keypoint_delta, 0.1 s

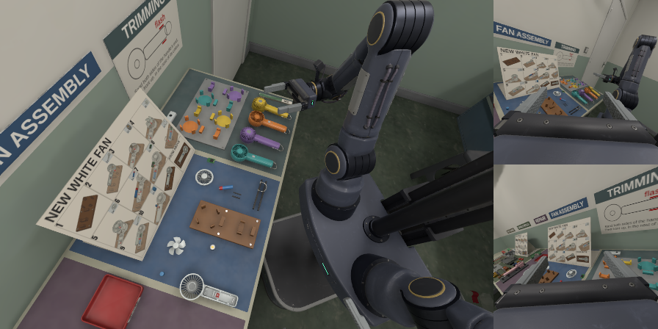R 153 523 537, -95 7 -30, -28 22 93, 110. L 175 441 -47, -37 7 93, 89 -24 38, 110. Base. Camera 773, 11 87 48, 99 -12 0

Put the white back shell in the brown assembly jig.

R500500500500500499500499499 L500500499500500501500500501 B498491498
